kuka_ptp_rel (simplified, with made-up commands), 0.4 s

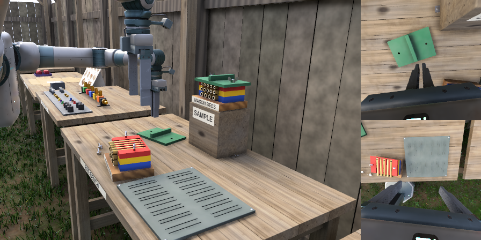R joints -20 133 26 116 127 -73 38, 481 -362 321, 0 0 -100, 0 -100 0, 128. L joints 86 28 -84 86 -94 94 -106, 671 144 124, 0 0 -100, 27 -96 0, 10. Torso joints 703. Base. Camera 289 -1192 495, 34 90 -28, 94 -35 2

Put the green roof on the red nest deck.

R: PTP_REL {A1 0.14, A2 -0.10, A3 -0.06, A4 0.12, A5 -0.05, A6 -0.01, A7 0.03}
L: PTP_REL {A1 -3.33, A2 0.42, A3 -0.75, A4 -7.84, A5 -2.53, A6 -4.18, A7 -0.99}
L: GRIP(50.2)
